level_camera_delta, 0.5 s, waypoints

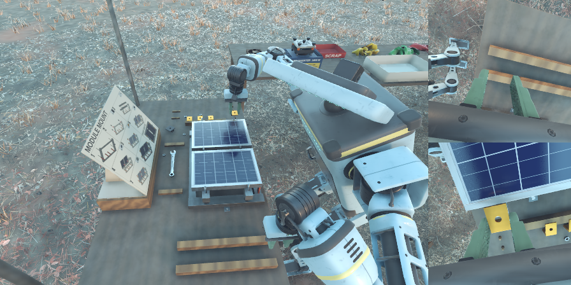R 103 694 973, 0 100 -1, -100 0 -7, 29. L 181 654 275, -1 100 0, -100 -1 -9, 34. Base. Camera 1643, 0 69 73, 100 0 0

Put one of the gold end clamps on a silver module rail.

R500504500500499500471 L500500500500500500500 B500500500
